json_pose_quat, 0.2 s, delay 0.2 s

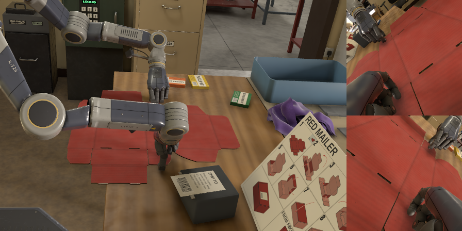R 552 -174 -1, 1 -1 -100, 1 100 -1, 30, tips 16 15 107, 16 76 107, 6 44 75, -10 40 66, -22 39 60. L 550 166 0, 0 -11 -99, 0 99 -11, 30, tips 16 -16 107, 16 -78 107, 6 -44 74, -10 -40 66, -21 -39 60. Base. Camera 434 -1099 675, 13 86 -49, 99 -10 9
{"right": {"position": [0.552, -0.174, -0.001], "rotation": [0.003, 0.003, 1.000, -0.006], "gripper": 0.030, "thumb": [0.016, 0.015, 0.107], "index": [0.016, 0.076, 0.107], "middle": [0.006, 0.044, 0.075], "ring": [-0.010, 0.040, 0.066], "little": [-0.022, 0.039, 0.060]}, "left": {"position": [0.550, 0.166, 0.000], "rotation": [0.001, 0.001, 0.999, -0.053], "gripper": 0.030, "thumb": [0.016, -0.016, 0.107], "index": [0.016, -0.078, 0.107], "middle": [0.006, -0.044, 0.074], "ring": [-0.010, -0.040, 0.066], "little": [-0.021, -0.039, 0.060]}, "base": [0.000, 0.000, 0.000]}

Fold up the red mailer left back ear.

{"right": {"position": [0.551, -0.176, -0.013], "rotation": [-0.001, 0.004, 1.000, -0.018], "gripper": 0.035, "index": [0.014, 0.086, 0.113], "little": [-0.021, 0.039, 0.059]}, "left": {"position": [0.550, 0.160, -0.001], "rotation": [-0.001, 0.001, 0.999, -0.054], "thumb": [0.016, -0.015, 0.107], "middle": [0.006, -0.044, 0.075], "ring": [-0.010, -0.040, 0.067]}}
